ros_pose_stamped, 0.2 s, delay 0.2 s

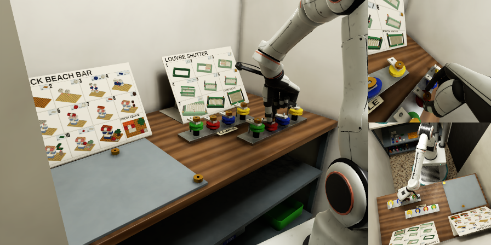R 598 -287 895, 1 0 -100, 37 -93 0, 14, tips 15 41 177, 29 91 179, 9 63 99, -14 59 89, -31 58 80. Base. Camera -155 471 1330, 81 -41 -41, -45 -89 -1
pose: {position: {x: 0.5984, y: -0.2871, z: 0.8952}, orientation: {x: 0.983, y: 0.186, z: 0.007, w: 0.001}}
gripper: {position: 0.0141}
thumb: {thumb_x: 0.0151, thumb_y: 0.0414, thumb_z: 0.1773}
index: {index_x: 0.0285, index_y: 0.0906, index_z: 0.1789}
middle: {middle_x: 0.0094, middle_y: 0.0631, middle_z: 0.0989}
ring: {ring_x: -0.0137, ring_y: 0.0588, ring_z: 0.0886}
little: {little_x: -0.0306, little_y: 0.0582, little_z: 0.0797}
base: {forward: 0.0000, left: 0.0000, turn_left: 0.000}

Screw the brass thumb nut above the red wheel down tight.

pose: {position: {x: 0.5984, y: -0.2872, z: 0.8952}, orientation: {x: 0.983, y: 0.186, z: 0.007, w: 0.001}}
gripper: {position: 0.0000}
thumb: {thumb_x: 0.0077, thumb_y: 0.0567, thumb_z: 0.1762}
index: {index_x: 0.0368, index_y: 0.0749, index_z: 0.1767}
middle: {middle_x: 0.0093, middle_y: 0.0630, middle_z: 0.0989}
ring: {ring_x: -0.0138, ring_y: 0.0588, ring_z: 0.0887}
little: {little_x: -0.0303, little_y: 0.0582, little_z: 0.0797}
base: {forward: -0.0001, left: -0.0002, turn_left: 0.000}
